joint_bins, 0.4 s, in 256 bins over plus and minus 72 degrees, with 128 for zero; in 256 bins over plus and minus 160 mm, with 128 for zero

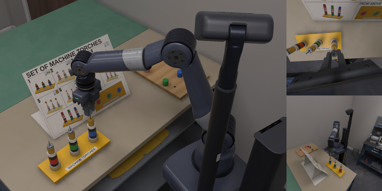R joints -44 32 73 0 75 17, 412 336 184, 1 1 -100, 44 -90 0, 21. Torso joints 520. Base. Camera -514 693 1147, 62 -40 -67, -54 -84 0

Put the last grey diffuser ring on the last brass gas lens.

128 129 130 128 125 128 0 128 128 128 128
